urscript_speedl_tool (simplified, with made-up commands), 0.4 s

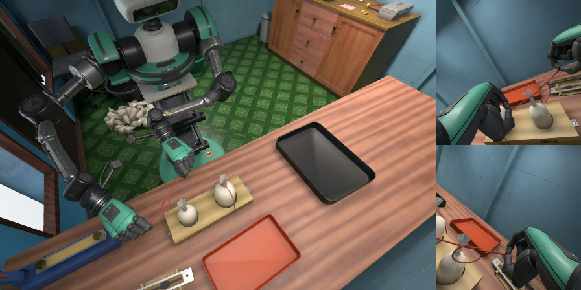R -235 599 156, 45 88 -13, 67 -43 -61, 0, tips 18 39 107, 21 50 108, 6 45 63, -10 43 56, -22 42 51. L -151 599 321, 16 89 -43, -67 42 61, 0, tips 18 -40 107, 19 -51 108, 7 -45 63, -10 -43 56, -22 -42 51. Base. Camera 796, -4 80 60, 100 5 0

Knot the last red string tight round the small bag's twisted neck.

right: speedl(in_tool([0.065, 0.040, 0.042, 0.00, 0.00, 0.00]), a=5)
right: rq_move(255)
right: set_thumb([0.000, 0.000, 0.000])
right: set_index([0.000, 0.000, 0.000])
right: set_middle([0.000, 0.000, 0.000])
right: set_ring([0.000, 0.000, 0.000])
right: set_little([0.000, 0.000, 0.000])
left: speedl(in_tool([-0.077, -0.040, 0.013, 0.00, 0.00, 0.00]), a=5)
left: rq_move(255)
left: set_thumb([0.000, 0.000, 0.000])
left: set_index([0.000, 0.000, 0.000])
left: set_middle([0.000, 0.000, 0.000])
left: set_ring([0.000, 0.000, 0.000])
left: set_little([0.000, 0.000, 0.000])
set_base([0.000, 0.000, 0.000])
